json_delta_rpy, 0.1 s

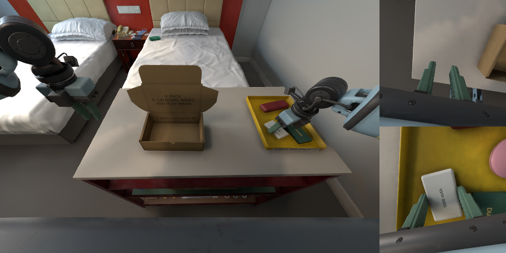R 534 -367 842, 16 7 -99, 40 -92 0, 53. L 483 310 973, 0 -1 -100, -2 -100 1, 26. Base. Head 0 52. Camera 200 0 1274, 62 0 -78, 0 -100 0

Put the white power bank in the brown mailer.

{"right": {"position": {"x": -2.8, "y": 10.2, "z": 17.2}, "rotation": {"roll": 0.0, "pitch": 0.0, "yaw": -2.2}, "grip": 0.42}}
